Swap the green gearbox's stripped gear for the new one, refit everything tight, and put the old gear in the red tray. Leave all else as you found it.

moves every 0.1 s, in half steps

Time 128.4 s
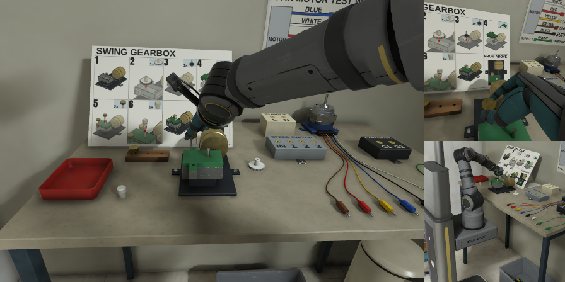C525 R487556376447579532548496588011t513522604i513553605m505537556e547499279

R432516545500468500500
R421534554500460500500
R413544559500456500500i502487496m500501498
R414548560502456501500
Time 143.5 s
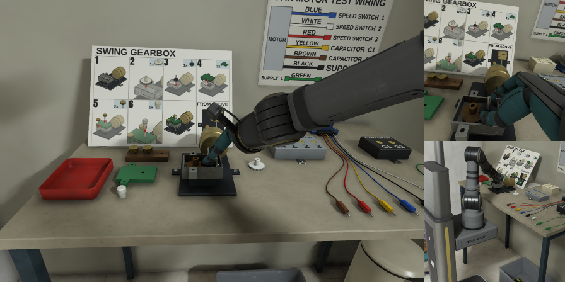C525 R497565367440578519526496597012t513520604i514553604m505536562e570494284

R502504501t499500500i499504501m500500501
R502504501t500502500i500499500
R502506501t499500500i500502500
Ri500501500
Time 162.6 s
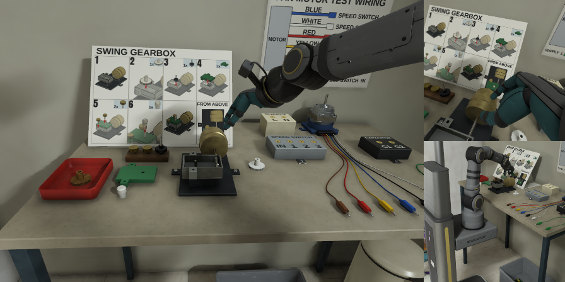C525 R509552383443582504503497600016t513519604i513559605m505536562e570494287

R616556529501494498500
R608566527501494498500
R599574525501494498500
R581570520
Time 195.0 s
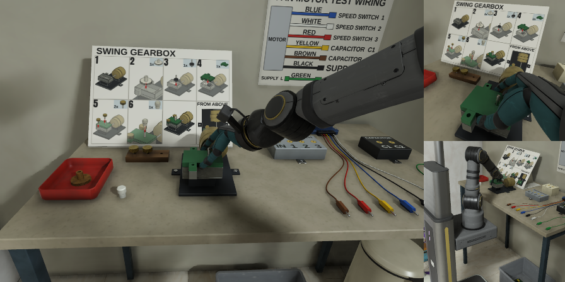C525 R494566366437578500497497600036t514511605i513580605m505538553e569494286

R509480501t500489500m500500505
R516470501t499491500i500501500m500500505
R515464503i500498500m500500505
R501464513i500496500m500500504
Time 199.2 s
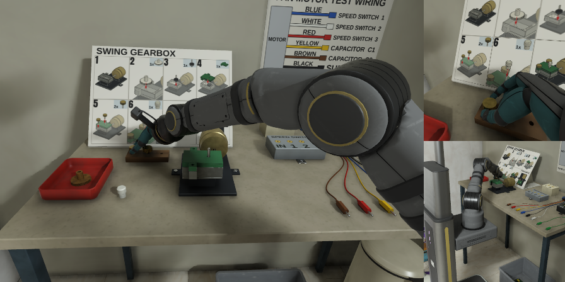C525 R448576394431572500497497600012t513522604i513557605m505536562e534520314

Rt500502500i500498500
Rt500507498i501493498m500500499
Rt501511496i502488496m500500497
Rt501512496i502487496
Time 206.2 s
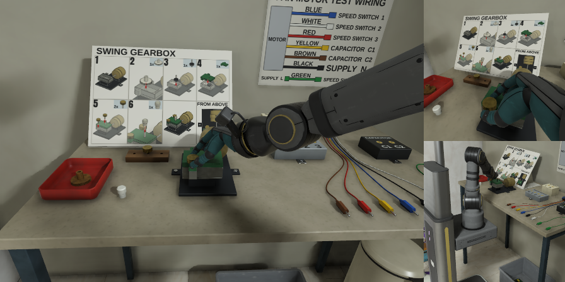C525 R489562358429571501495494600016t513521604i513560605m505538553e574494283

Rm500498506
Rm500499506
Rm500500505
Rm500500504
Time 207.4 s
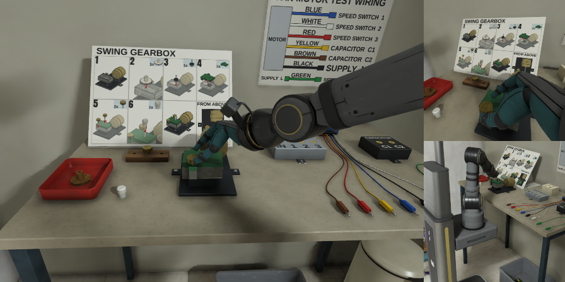C525 R491559358429571501495494600021t513516604i513563605m505536562e576494281

R492464526499506497500
R474474545499510497500
R459490559499512497500
R448506568498512496500
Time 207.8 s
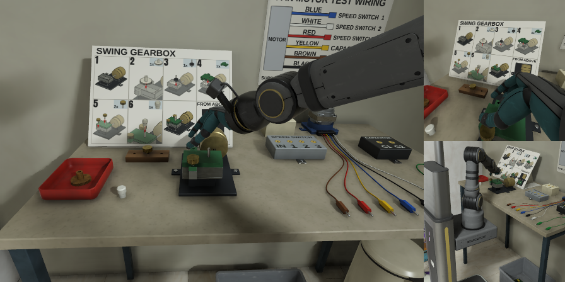C525 R486554366431572504500495600021t513516604i513563605m505536562e571494283

R443518572499512497500
R441528574499514497500e432522570
R436536578499516497500e424532571
R433542582499516497500
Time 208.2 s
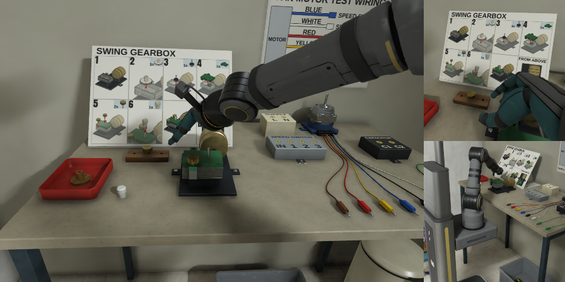C525 R475560379433574508509497600021t513516604i513563605m505536562e559498295

R431548579501516496500
R436548575501516496500
R449538559499512497500
R462528544501510498500
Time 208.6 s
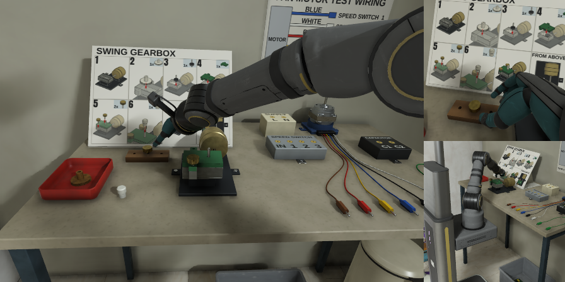C525 R464568392436576513517497598021t513516604i513563605m505536562e545507307

R478516524
hold
R501500503500500500500
hold
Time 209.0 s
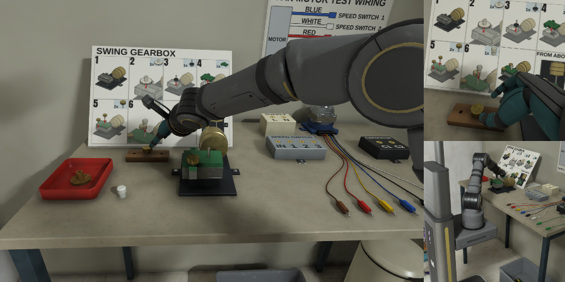C525 R462570394437576515519497598021t513516604i513563605m505536562e542510309

R502498501
hold
hold
R493508503
R485518504
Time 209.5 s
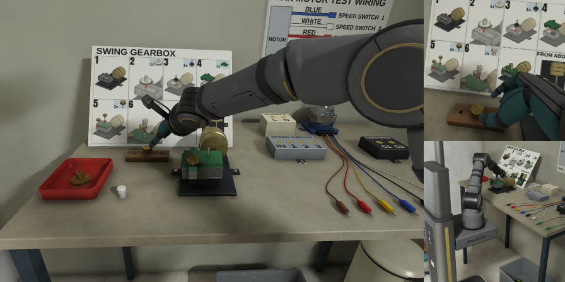C525 R462570394437576515519497598021t513516604i513563605m505536562e542510309

R479524505
R479524505
R481522504
R485522504
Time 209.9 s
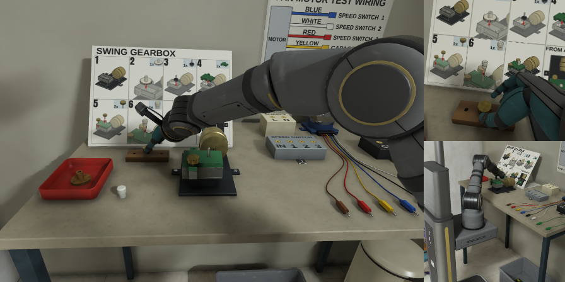C525 R458575395437576515519497598021t513516604i513563605m505536562e538514311

R491512503
R496506502
hold
hold
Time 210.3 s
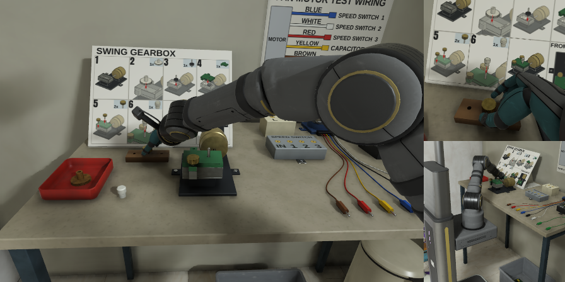C525 R456576395437576515519497598021t513516604i513563605m505536562e536516311

hold
Rt500504500i500495500
hold
Rt500504500i500495500
Rt500503500i500495500
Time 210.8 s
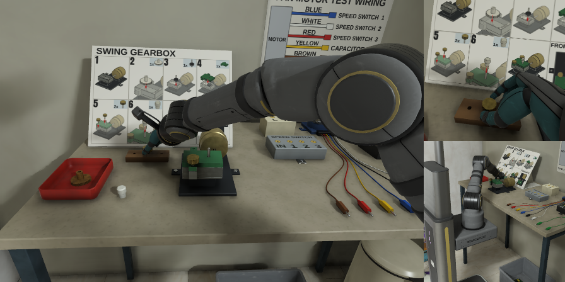C525 R456576395437576515519497598015t513520604i513558605m505536562e536516311

Rt500503500i500495500
Rt500503500i500495500
Rt500499500i500498500
Rt500504499i500495498
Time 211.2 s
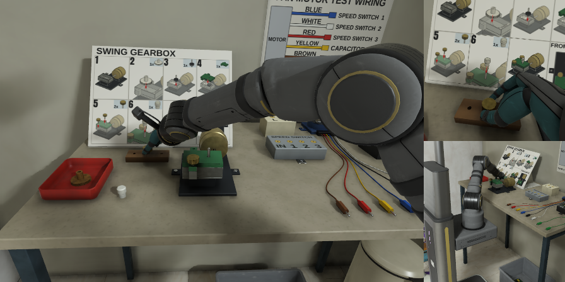C525 R456576395437576515519497598013t513520604i513555606m505536562e536516311

Rt501510498i502490497m500500498
Rt501514497i502487496m500500497
R502494501
R502486501t501514496m500500497
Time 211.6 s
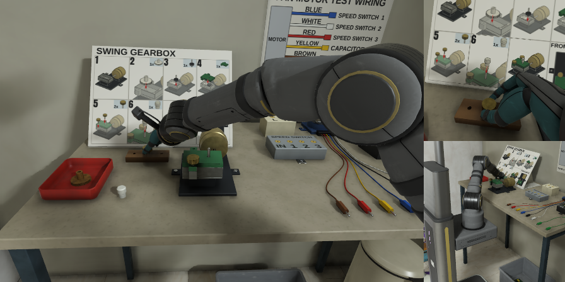C525 R456576395437576515519497598010t513522604i513553605m505536559e536516311

R503478499i501487496m500500497
R503470499
R508462498i502487496m500500497
R517454493500496500500
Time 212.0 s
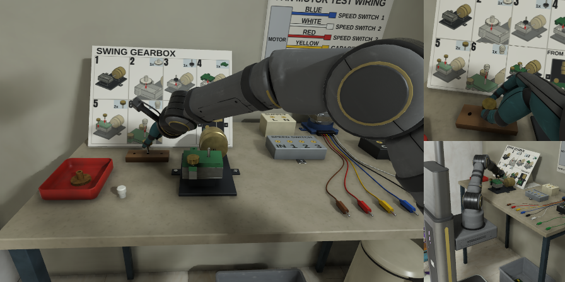C525 R457571395437576515519497598010t513522604i513554605m505536556e538514311

R535448481500494500500
R559440468500492500500m500500498
R580440456500490500500
R595446447500488500500
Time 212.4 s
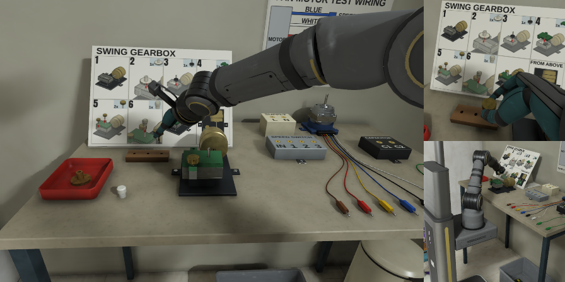C525 R467561389436576512514496599010t513523604i513554605m505537554e548505306

R599458442500488500500
R600470440498488499500m500501499
R589482450498490499500
R569490460498492499500
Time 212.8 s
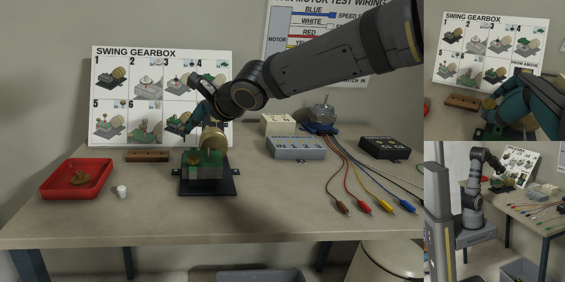C525 R484555379435576508507496600010t513523604i513554605m505537553e563497295

R544498475
R524500487
R508500496500498500500
R503500499
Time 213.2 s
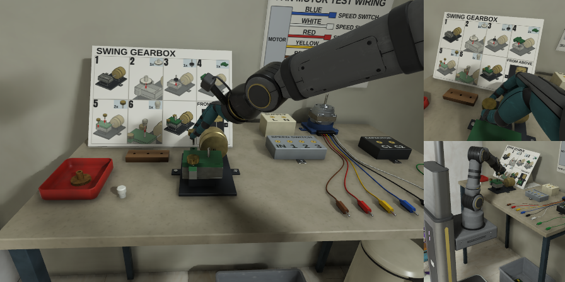C525 R488555376435576506505496600011t513523604i513554605m505537553e567495291

hold
hold
hold
R502502501
R502506501
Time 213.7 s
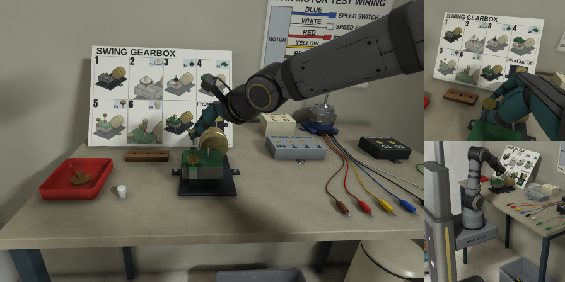C525 R488556376435576506505496600011t513523604i513554605m505537553e567495291

R502510501
R502512501
R503512499
R501512498
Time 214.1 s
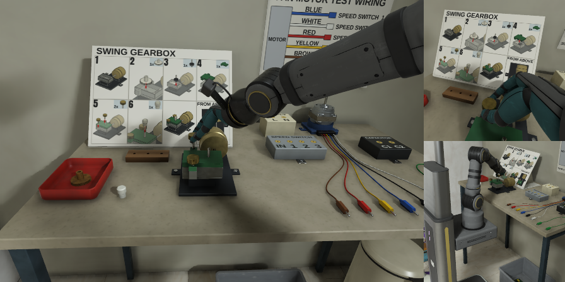C525 R488558376435576506505496600011t513523604i513554605m505537553e566495291

R500510500
R499510502
R500512500
R502512501
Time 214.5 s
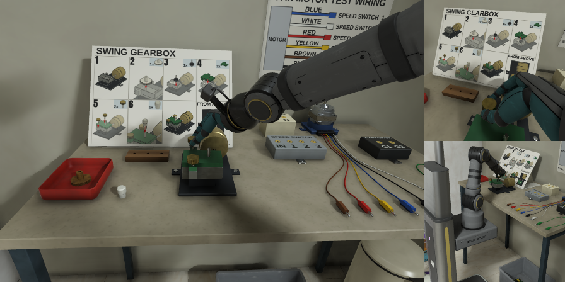C525 R488560376435576506505496600011t513523604i513554605m505537553e566496292

R502512501
R502510501
R502508501
hold
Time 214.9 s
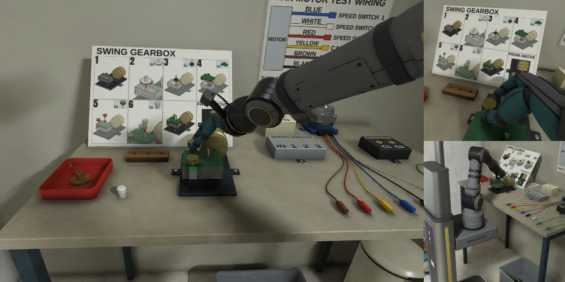C525 R488562376435576506505496600011t513523604i513554605m505537553e565496292

R502502501
hold
hold
hold
R502500501501498498500t501506498i501493498
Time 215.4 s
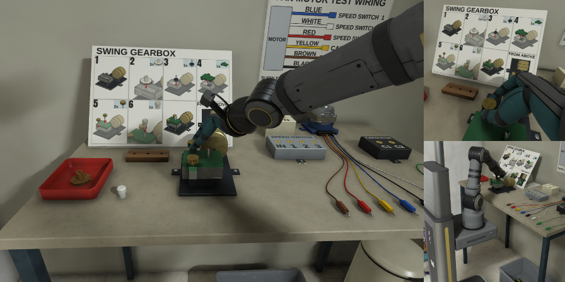C525 R488562376435576506505496600011t513523604i513554605m505537553e565496293

R502500501501496498500t500499500i500499500
R502500501501492496500i500501500
R502500501499490494500t500499500i500502500
R501500503498484492500t500498500i500502500
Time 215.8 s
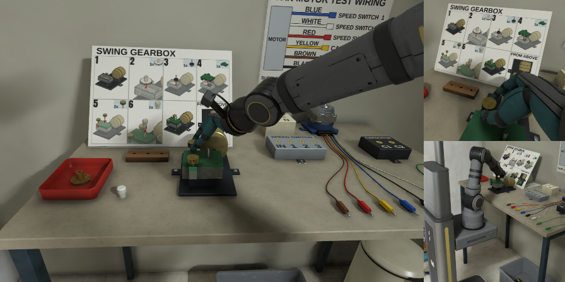C525 R488563376438578503500496600014t513521604i513556606m505537553e566496294

R501500503500478490500t500497500i500503500
R498498503501462484500t500495500i500506500m500499503
R497496505503446475500t500497500m500499506e553522574
R495492507506430470500m500499506
